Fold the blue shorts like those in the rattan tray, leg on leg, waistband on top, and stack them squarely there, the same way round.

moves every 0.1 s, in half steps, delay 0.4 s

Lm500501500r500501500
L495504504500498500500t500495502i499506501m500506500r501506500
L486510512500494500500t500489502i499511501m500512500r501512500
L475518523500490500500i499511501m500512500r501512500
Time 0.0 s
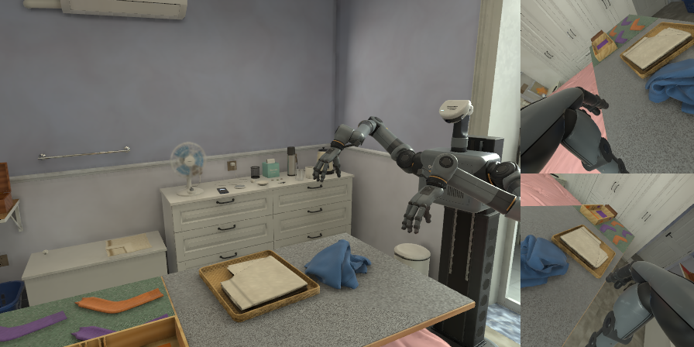C513 R581597649499600500416499446096t517487622i529606624m506607625r482607621e657549735 L637614537500600500584500554096t517513622i529394623m506393625r482393621e732608518

L463526532500486500500t500489500i499512500m500512500r501512500
L455538538500482500500t500490500i499512500m500512500r501512500
L448546543500480500500t500490500i499511500m500512500r501512500
L446550543500478500500t500490500i500504500m500505500r500505500
L450554542500478500500t500497500i500503500m500504500r500504500
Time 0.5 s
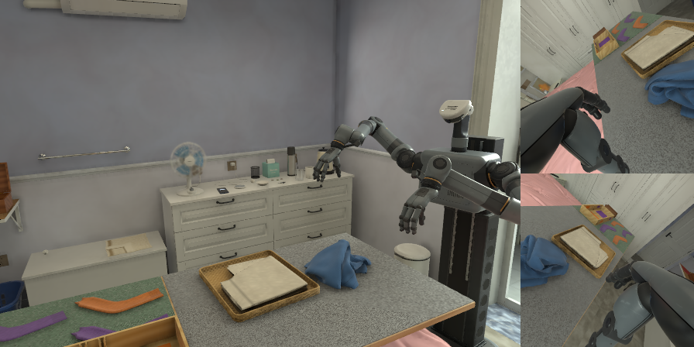C513 R581597649499600500416499446096t517487622i529606624m506607625r482607621e657549735 L633617540500600500581500559080t517502624i528406625m506405625r483406621e728609519

L452556541498478501500t500497500i500502500
L455556538499478503500m500501500
L456558535501478502500t500487499i499507499m500504499
L457562533500480500500t499500500i500501500m500501500
L460564529500482500500t500491499i500505500m500503500e463512537
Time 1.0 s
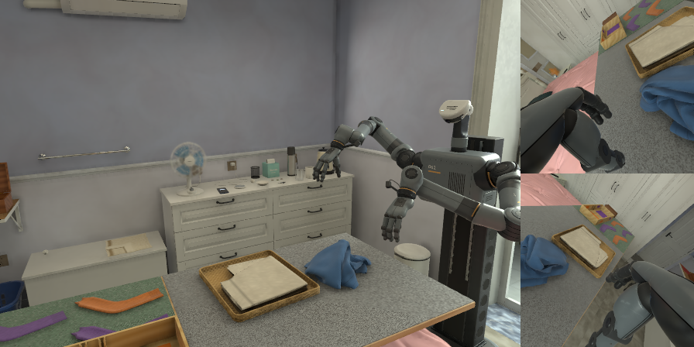C513 R581597649499600500416499446096t517487622i529606624m506607625r482607621e657549735 L619630552501600500568499573056t517490624i527417625m506417625r484418621e712613527

L463568526501486502500t500504500i500497500m500499500
L466566522501490502500t500503500m500499500
L473562519500490500500
L480550515500492500500
L485536510499494503500
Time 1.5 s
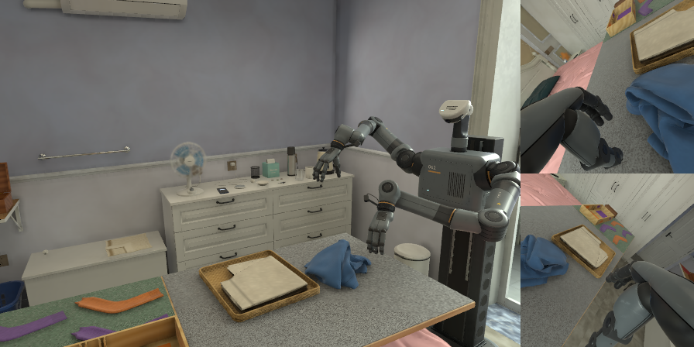C513 R581597649499600500416499446096t517487622i529606624m506607625r482607621e657549735 L607647560501600500553500585045t517483624i526423625m506421624r484419621e700618538

L491522506
hold
hold
hold
hold
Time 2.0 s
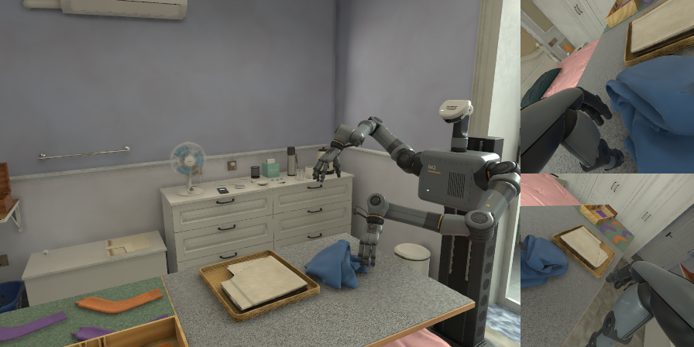C513 R581597649499600500416499446096t517487622i529606624m506607625r482607621e657549735 L601660565500600500546500589051t517487624i527419624m506419624r484419621e694622546

L500502500
L499506503
L499508503
L499510503
L499510503502500499500
L500510504
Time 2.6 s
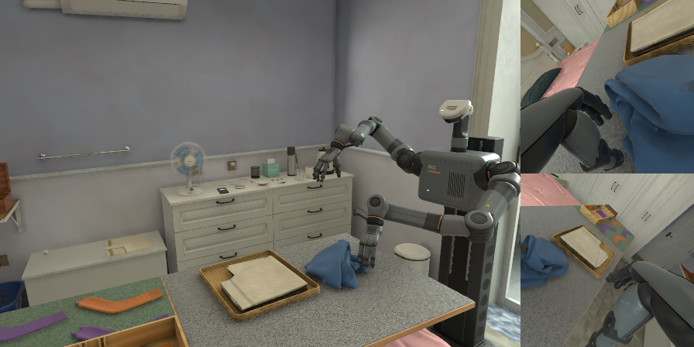C513 R581597649499600500416499446096t517487622i529606624m506607625r482607621e657549735 L601661565500600500546500589051t517487624i527419624m506419624r484419621e694622546

L499510503
L499512503
L499512503
L499512503
L498510501
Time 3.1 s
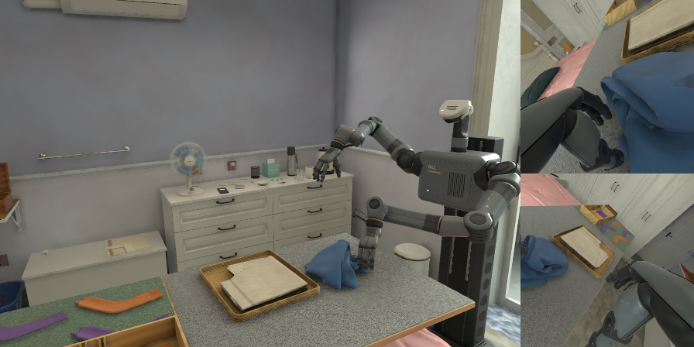C513 R581597649499600500416499446096t517487622i529606624m506607625r482607621e657549735 L601663566500600500546500589051t517487624i527419624m506419624r484419621e694623547

L498510501
L500510500
L500512500e499498498
L500512500
L500510500
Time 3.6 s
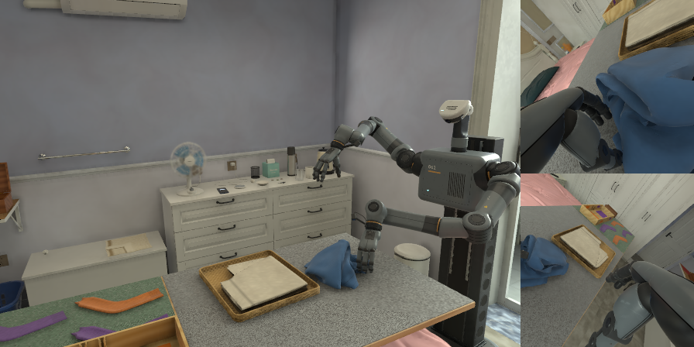C513 R581597649499600500416499446096t517487622i529606624m506607625r482607621e657549735 L600667566500600500546500589051t517487624i527419624m506419624r484419621e694624548

L501512502
L501512502
L500512500
L500510500
L500510500
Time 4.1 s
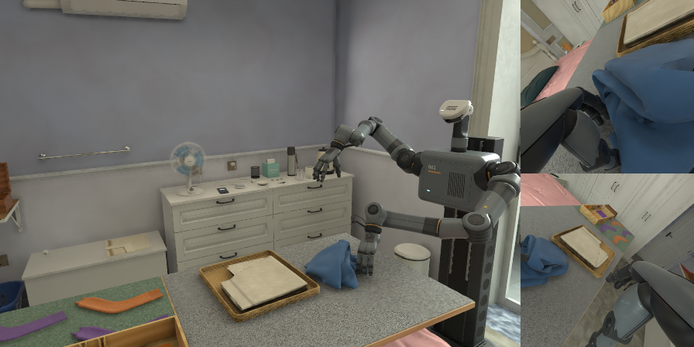C513 R581597649499600500416499446096t517487622i529606624m506607625r482607621e657550735 L600670566500600500546500589051t517487624i527419624m506419624r484419621e694624548

L500512500
L501514502
L500500500t501501500
hold
hold
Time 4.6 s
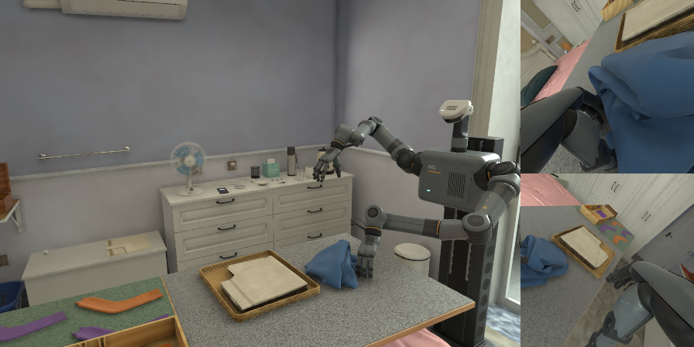C513 R581597649499600500416499446096t517487622i529606624m506607625r482607621e657550735 L600672566500600500546500589051t516487624i527419624m506419624r484419621e694625549

hold
Lt501501500
hold
Lt501500500i500501500m500501500r500501500
L501502502t500495500i500505500m500505500r500505500
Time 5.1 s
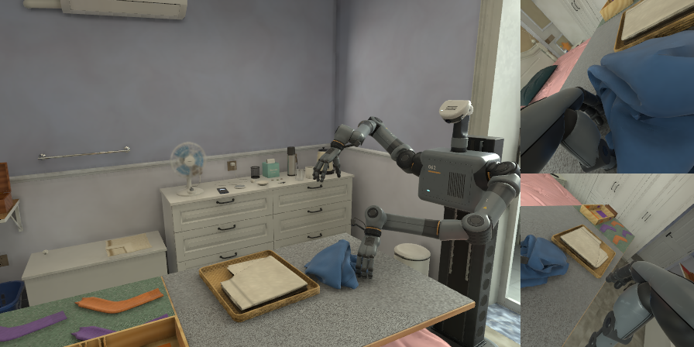C513 R581597649499600500416499446096t517487622i529606624m506607625r482607621e657550735 L600673566500600501546499589051t517487624i527419624m506419624r484419621e694625549

L501504502
Lt500495500i500505500m500505500r500505500
L499504498i500505500m500505500r500505500
L499506498t500496500m500505500r500505500
Lt500495500i500504500m500505500r500505500
Li500504500m500505500r500505500
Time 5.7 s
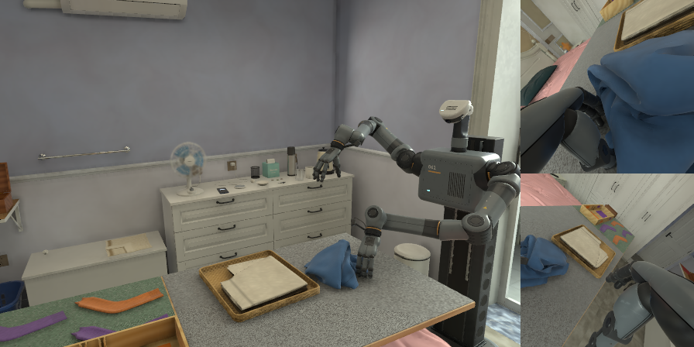C513 R581597649499600500416499446096t517487622i529606624m506607625r482607621e657550735 L600673567500600501547499588046t517485624i526423624m506423624r485423621e694626549

Lt501494500i500504500m500505500r500505500
Lt501494500i500504500m500505500r500505500
Lt501493500i500504500m500505500r500505500
Lt501498500i500504500m500505500r500505500
Li500504500m500505500r500505500
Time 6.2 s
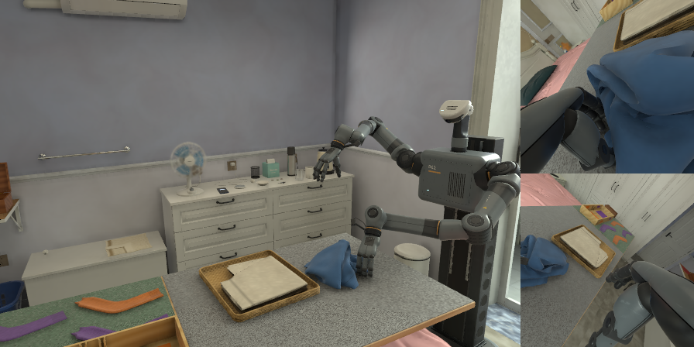C513 R581597649499600500416499446096t517487622i529606624m506607625r482607621e657550735 L600673567500600501547499588037t516484624i526429624m506431624r485430621e694626549

Li500504500m500505500r500505500
Li500504500m500505500r500505500
Li500504500m500505500r500505500
Li500505500m500505500r500506500
Li500505500m500505500r501506500
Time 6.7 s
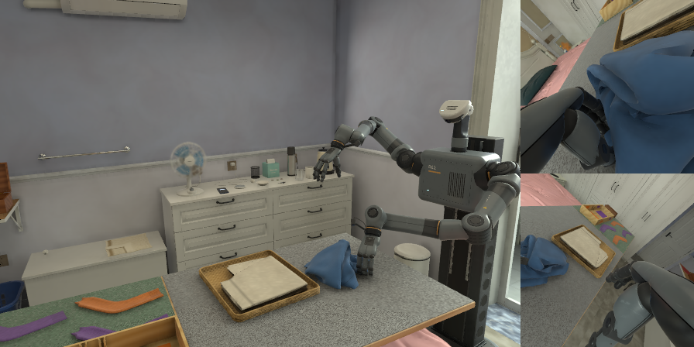C513 R581597649499600500416499446096t517487622i529606624m506607625r482607621e657550735 L600673567500600501547499588030t516483624i525435624m506438624r486438621e694626549

Li500505500m500505500r501506500
Li500505500m500505500r501506500
Li499505500m500505500
Li499506500m500504500
Li499506499
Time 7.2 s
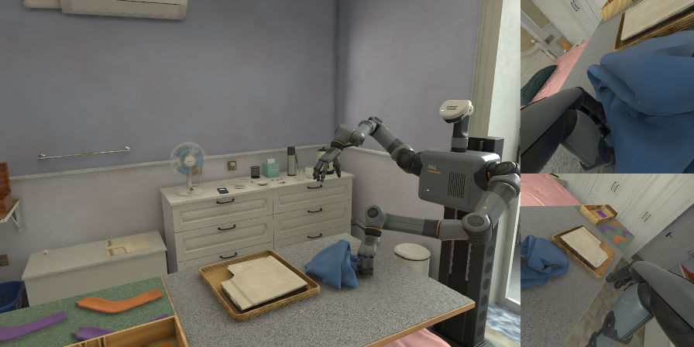C513 R581597649499600500416499446096t517487622i529606624m506607625r482607621e657550735 L600673567500600501547499588023t516484624i525442625m506446625r487446621e694626549

Lt501490499i500503499m500502499
Lt502475496i499509496m500506497
Lt503463490i499515493m500509495
Lt504461486i499518491m500510494
L498506496i499516492
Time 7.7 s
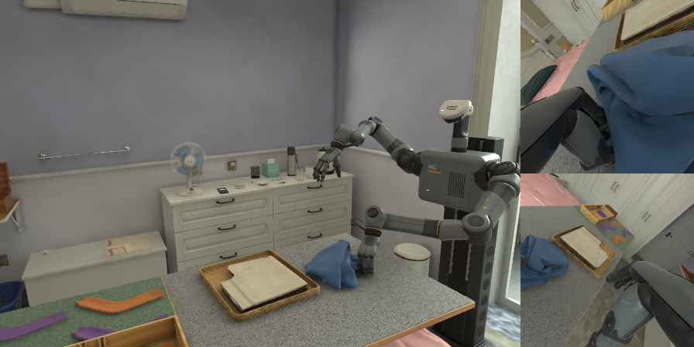C513 R581597649499600500416499446096t517487622i529606624m506607625r482607621e657550735 L600673567500600501547499588017t516484624i524449625m506452625r487452621e694626549

Lt504469487i499517492
Lt504468487
hold
L501508497t504467486i499517491
hold
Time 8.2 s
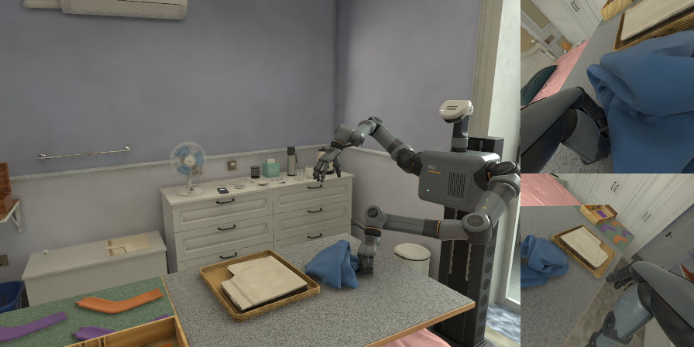C513 R581597649499600500416499446096t517487622i529606624m506607625r482607621e657550735 L600673567500600501547499588000t517469623i523454623m506455624r487452621e694626549

L501506497
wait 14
L503492492
L506478489
L508470488
L509468490497500499500
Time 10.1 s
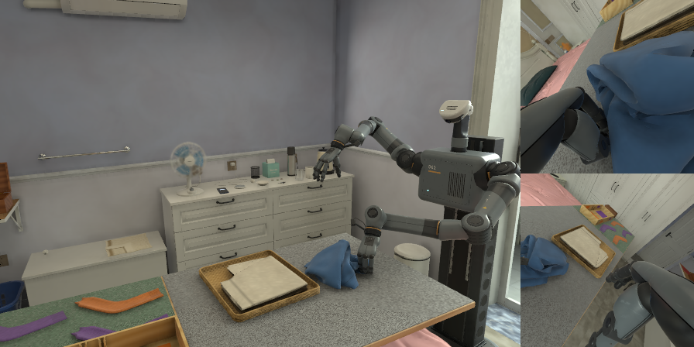C513 R581597649499600500416499446096t517487622i529606624m506607625r482607621e657550735 L600673567500600501547500588000t516468623i523454623m506454624r487452621e694626550

L511468489
L514468488
L517470484
L517474482
L511486489
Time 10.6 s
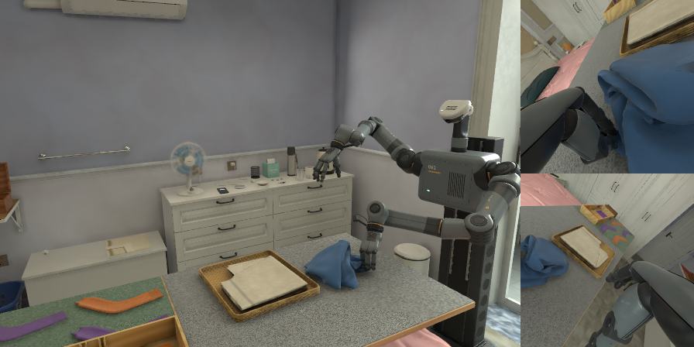C513 R581597649499600500416499446096t517487622i529606624m506607625r482607621e657550735 L602666564501600500546500589000t516468623i523454623m506455624r487452621e695625547

L505496496
hold
hold
hold
L502488499
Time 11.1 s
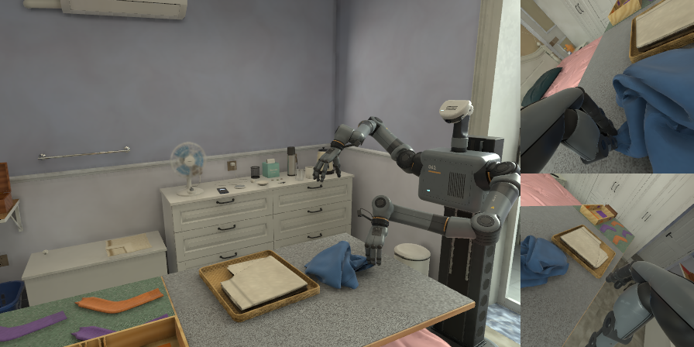C513 R581597649499600500416499446096t517487622i529606624m506607625r482607621e657550735 L605661561500600500546500589000t516468623i523454623m506455624r487452621e698623543

L504474498500502500500
L507460495499504503500e502484484
L509448494497506503500e503478481
L510434494496506502500e503476481
L510426494498508501500
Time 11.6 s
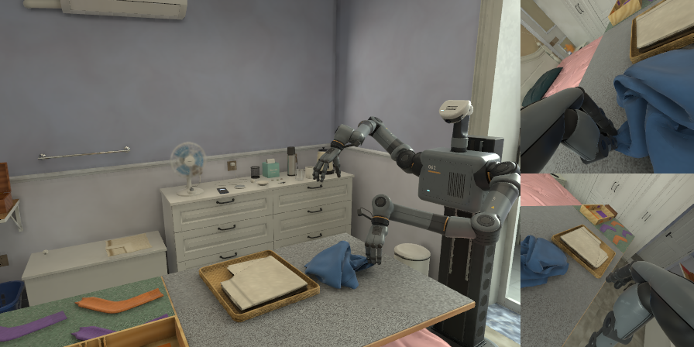C513 R581597649499600500416499446096t517487622i529606624m506607625r482607621e657550735 L605659561501600500547500588000t516468623i523454623m506455624r487452621e698623543

L510424492498508501500
L510422492496508502500
L510424494496508502500
L510424494497506503500
L510424494497506503500e497466486
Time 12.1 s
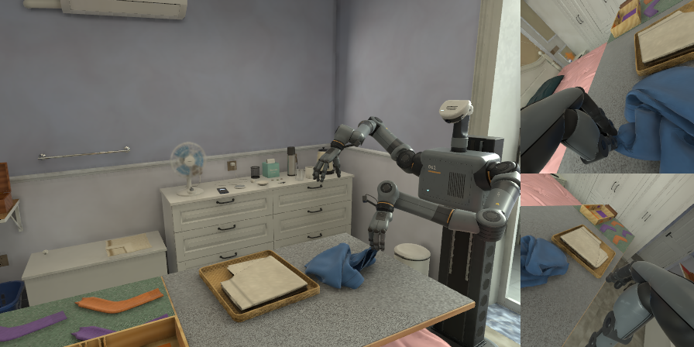C513 R581597649499600500416499446096t517487622i529606624m506607625r482607621e657550735 L608643559498600498552503585000t516468623i523454624m506455624r487452621e699618539

L509424494498508501500
L507422495498508501500e495456487
L507422497496508502500e499440481
L507422497495508504500e504428477
L507424497494508507500e513418473
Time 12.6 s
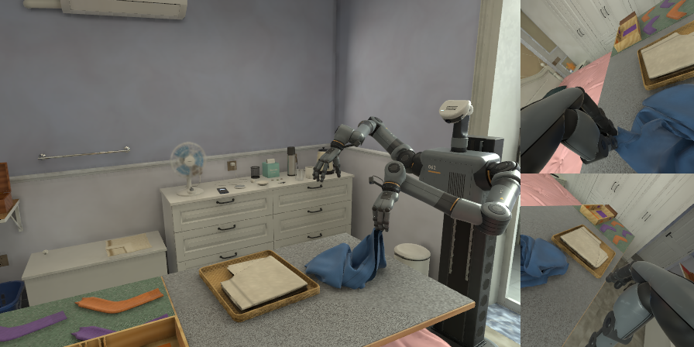C513 R581597649499600500416499446096t517487622i529606624m506607625r482607621e657550735 L610622557496600495557507582000t516468623i523454624m506455624r487452621e698611535

L509422496494508507500e514416477
L509422496494506507500e517420484
L507422497494506507500e519422488
L506422498494508507500e517432493
L507422497494508507500e514452497
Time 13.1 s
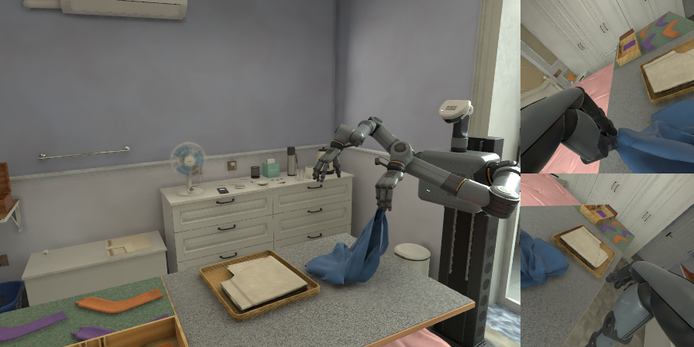C513 R581597649499600500416499446096t517487622i529606624m506607625r482607621e657550735 L612602556492599491563513577000t516467623i523454624m506455624r487452621e699594530

L507422497494508507500
L507422497494508507500
L507422497493508509500
L507422497493508509500
L506420500494508507500
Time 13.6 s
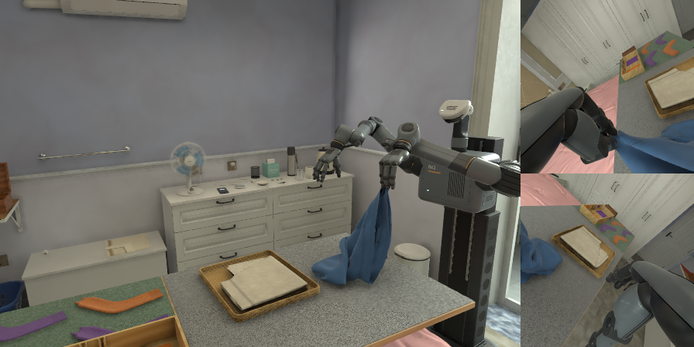C513 R581597649499600500416499446096t517487622i529606623m506607625r482607621e657550735 L613579555484598485567522571000t516467622i523454624m506455624r487452621e703574527

L506420500494508507500
L506422500492506507500e509466505
L506422498493506509500e507464508
L506422498495508509500e506466509
L506422500494508507500
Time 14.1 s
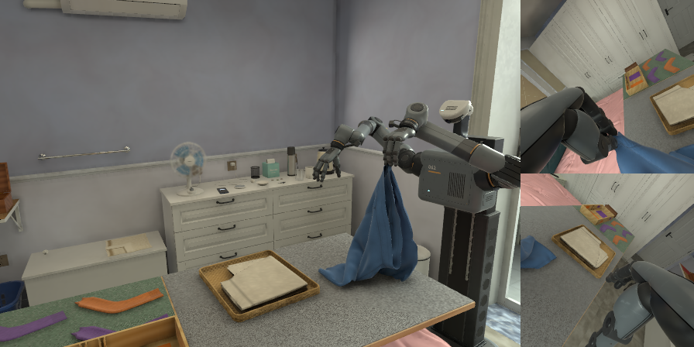C513 R581597649499600500416499446096t517487622i529606623m506607625r482607621e657550735 L615560555477596482570529565000t516467622i523454624m506455624r487452621e704568528

L506422500492508507500
L504422500493508509500
L504422500493508509500
L504422500492508507500
L504424500494508507500
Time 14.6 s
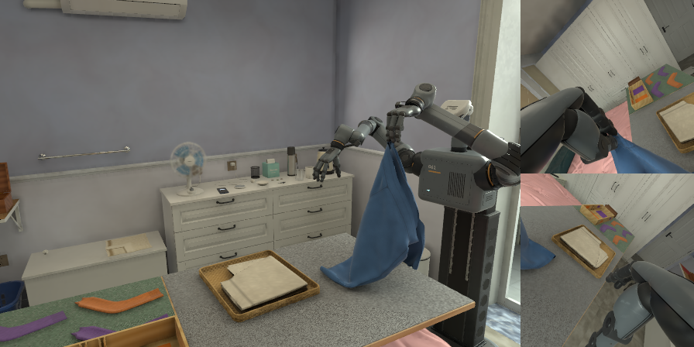C513 R581597649499600500416499446096t517487622i529606624m506607625r482607621e657549735 L616539554469592478572538558000t516467622i523454624m506455624r487452621e705558531

L503430501494506507500
L503440501494506507500e504472516
L502454499496504506500e507478512
L504468498497502503500
L502482499499502503500
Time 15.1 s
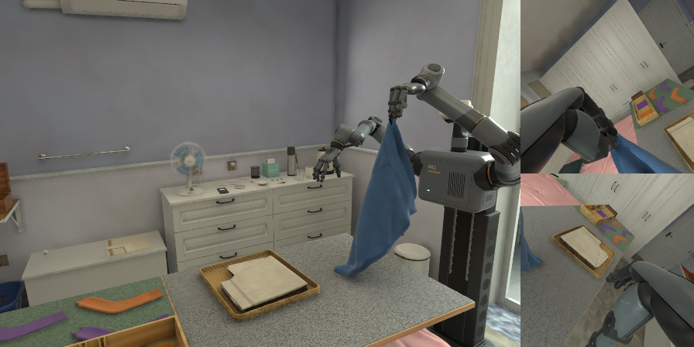C513 R581597649499600500416499446096t517487622i529606624m506607625r482607621e657549735 L616519554461589475573546550000t516467622i523454624m506455624r487452621e705550535

hold
hold
hold
hold
hold
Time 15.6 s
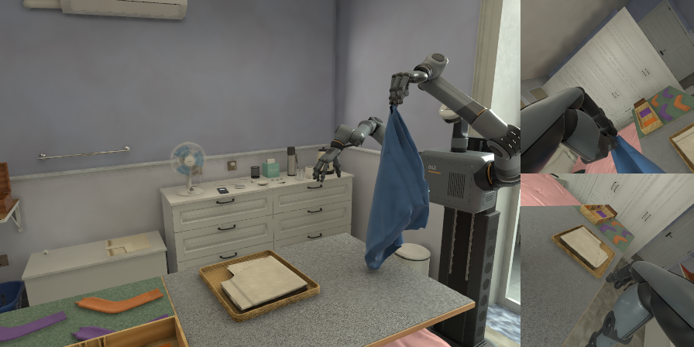C513 R581597649499600500416499446096t517487622i529606624m506607625r482607621e657550735 L616510554458587474573550546000t516467622i523454624m506455624r487452621e705545538

hold
hold
hold
hold
hold
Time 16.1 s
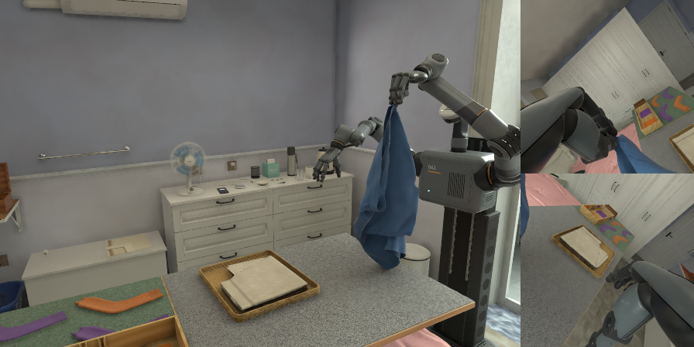C513 R581597649499600500416499446096t517487622i529606624m506607625r482607621e657550735 L616510554457587474573550546000t516467622i523454624m506455624r487452621e705546538

hold
hold
hold
hold
hold
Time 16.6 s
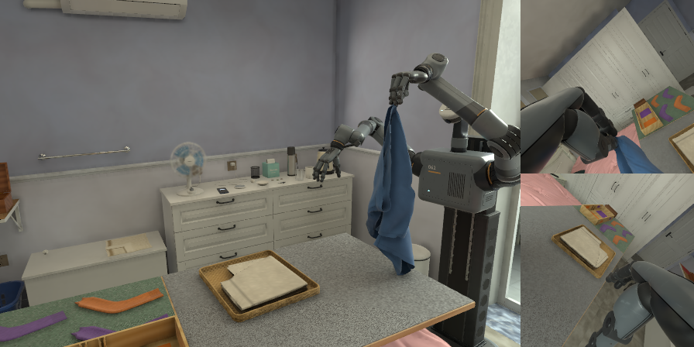C513 R581597649499600500416499446096t517487622i529606624m506607625r482607621e657550735 L616510554457587474573550546000t516467622i523454624m506455624r487452621e705546538

hold
hold
hold
hold
hold
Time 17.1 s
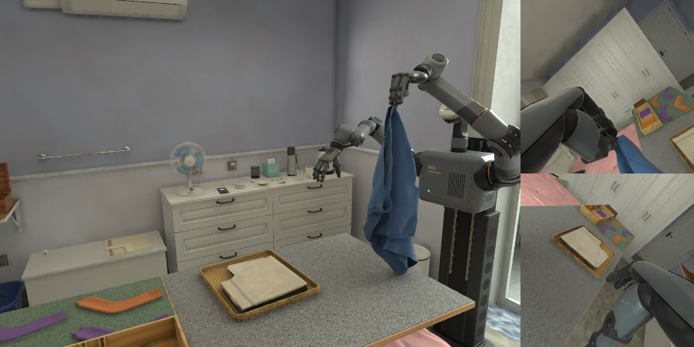C513 R581597649499600500416499446096t517487622i529606623m506607625r482607621e657550735 L616510554457587474573550546000t516467622i523454624m506455624r487452621e705546538

hold
hold
hold
hold
hold
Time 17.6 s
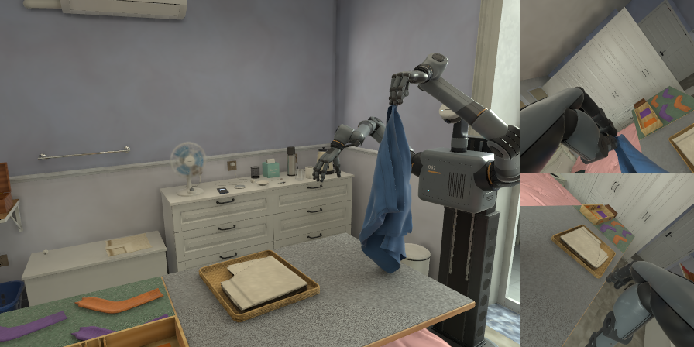C513 R581597649499600500416499446096t517487622i529606623m506607625r482607621e657550735 L616510554457587474573550546000t516467622i523454624m506455624r487452621e705546538

hold
hold
hold
hold
hold
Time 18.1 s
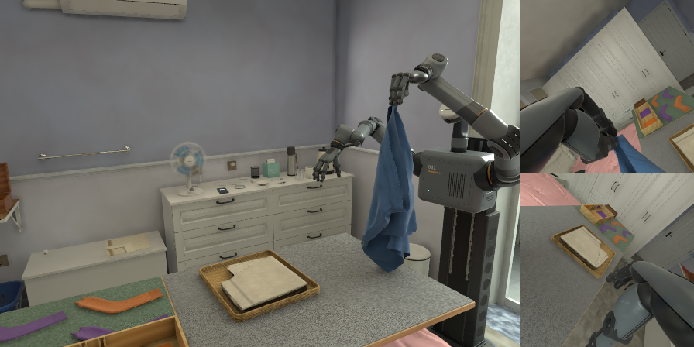C513 R581597649499600500416499446096t517487622i529606623m506607625r482607621e657550735 L616510554457587474573550546000t516467622i523454624m506455624r487452621e705546538

hold
hold
hold
hold
hold
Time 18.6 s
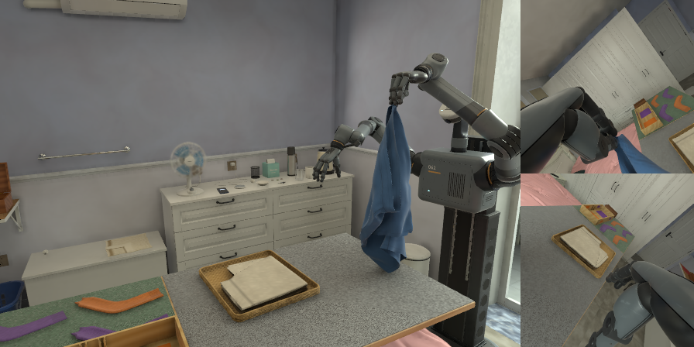C513 R581597649499600500416499446096t517487622i529606623m506607625r482607621e657550735 L616510554457587474573550546000t516467622i523454624m506455624r487452621e705546538

hold
hold
hold
hold
hold
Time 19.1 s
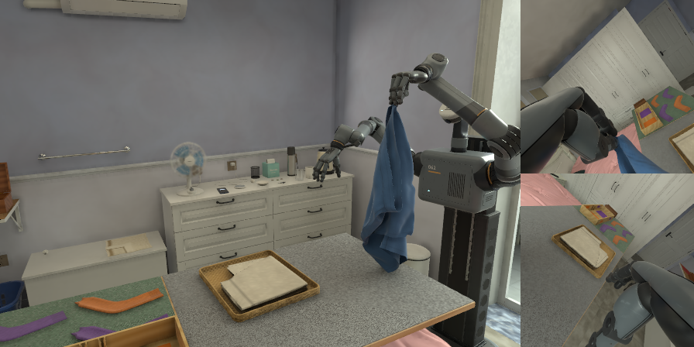C513 R581597649499600500416499446096t517487622i529606624m506607625r482607621e657550735 L616510554457587474573550546000t516467622i523454624m506455624r487452621e705546538

hold
hold
hold
hold
hold
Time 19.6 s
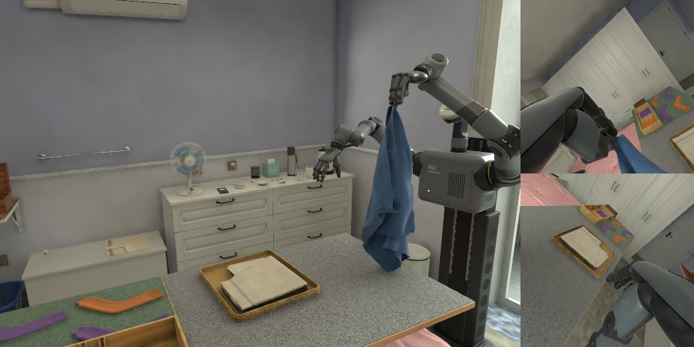C513 R581597649499600500416499446096t517487622i529606624m506607625r482607621e657550735 L616510554457587474573550546000t516467622i523454624m506455624r487452621e705546538

hold
hold
hold
hold
hold
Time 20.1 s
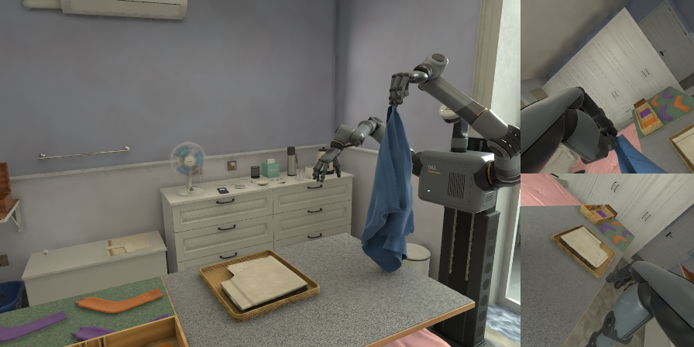C513 R581597649499600500416499446096t517487622i529606624m506607625r482607621e657550735 L616510554457587474573550546000t516467622i523454624m506455624r487452621e705546538

hold
hold
hold
hold
hold
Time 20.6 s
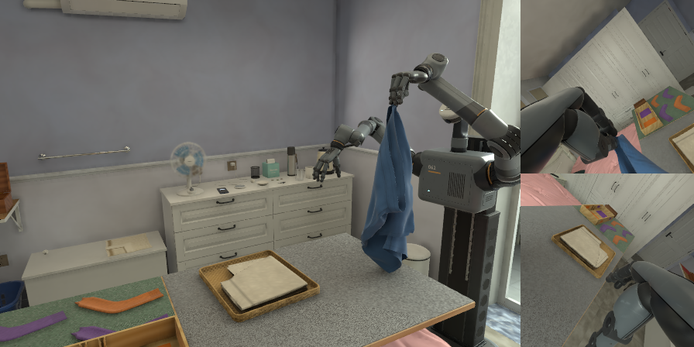C513 R581597649499600500416499446096t517487622i529606624m506607625r482607621e657550735 L616510554457587474573550546000t516467622i523454624m506455624r487452621e705546538

hold
hold
hold
hold
hold
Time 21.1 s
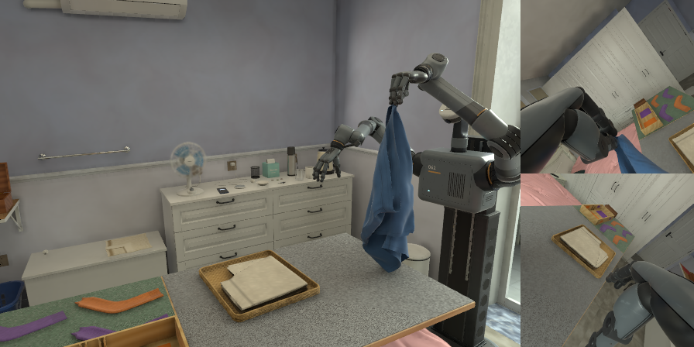C513 R581597649499600500416499446096t517487622i529606624m506607625r482607621e657550735 L616510554457587474573550546000t516467622i523454624m506455624r487452621e705546538

hold
hold
hold
hold
hold
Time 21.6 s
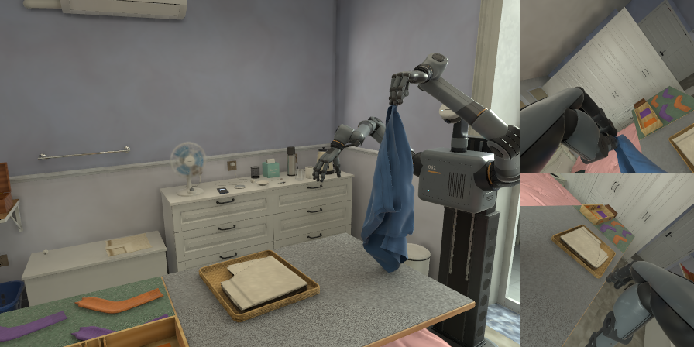C513 R581597649499600500416499446096t517487622i529606624m506607625r482607621e657550735 L616510554457587474573550546000t516467622i523454624m506455624r487452621e705546538

hold
hold
hold
hold
hold
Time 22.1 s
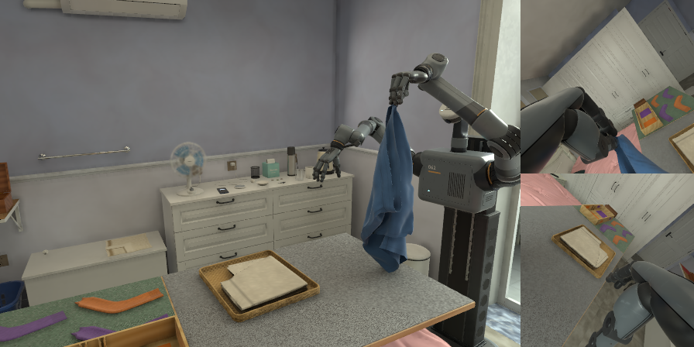C513 R581597649499600500416499446096t517487622i529606623m506607625r482607621e657550735 L616510554457587474573550546000t516467622i523454624m506455624r487452621e705546538

hold
hold
hold
hold
hold
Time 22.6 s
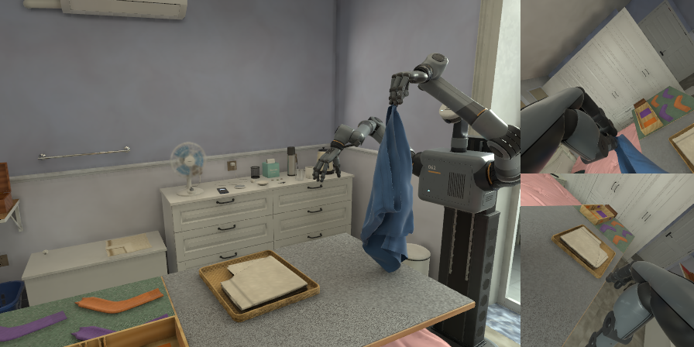C513 R581597649499600500416499446096t517487622i529606624m506607625r482607621e657550735 L616510554457587474573550546000t516467622i523454624m506455624r487452621e705546538

hold
hold
hold
hold
hold
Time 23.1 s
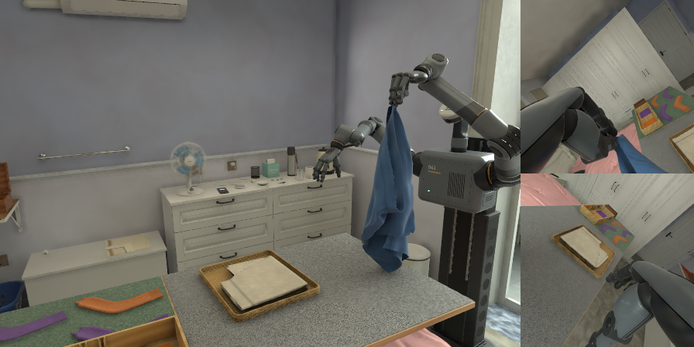C513 R581597649499600500416499446096t517487622i529606624m506607625r482607621e657550735 L616510554457587474573550546000t516467622i523454624m506455624r487452621e705546538

hold
hold
hold
hold
hold
